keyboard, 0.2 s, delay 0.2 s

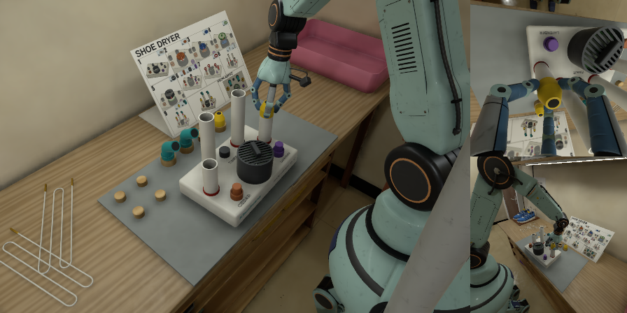R 95 577 779, -13 98 -16, -91 -18 -37, 35, tips 0 -25 146, 23 13 146, -22 12 146. Base. Camera 756, 0 70 71, 100 -1 0

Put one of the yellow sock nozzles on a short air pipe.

> f1 x14 thumb 0 -8 2 index 11 6 4 middle -10 6 4
